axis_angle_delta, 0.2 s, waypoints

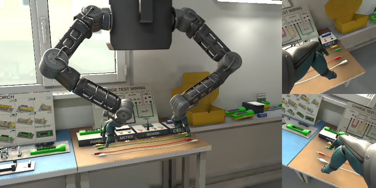R 143 -228 84, -4 -31 -95, -100 -1 5, 51, tips 15 2 124, 15 91 126, 7 44 74, -10 40 66. L 133 207 81, 1 35 -94, 100 -2 1, 50, tips 15 -3 124, 15 -91 126, 6 -44 74, -10 -40 66. Base. Camera 1320 -423 543, -93 30 -19, 31 95 -2

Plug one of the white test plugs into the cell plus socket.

right position: 2.3 0.2 -2.9; rotation: -0.97 -0.19 -0.14 13.3; gripper: 5.0; thumb: 0.0 0.0 0.0; index: 0.0 0.0 0.0; middle: 0.0 0.0 0.0; ring: 0.0 0.0 0.0
left position: 2.0 4.0 -2.7; rotation: 1.00 -0.03 0.06 7.8; gripper: 5.0; thumb: 0.0 0.0 0.0; index: 0.0 0.0 0.0; middle: 0.0 0.1 0.0; ring: 0.0 0.0 0.0
base: 0.0 0.0 0.0
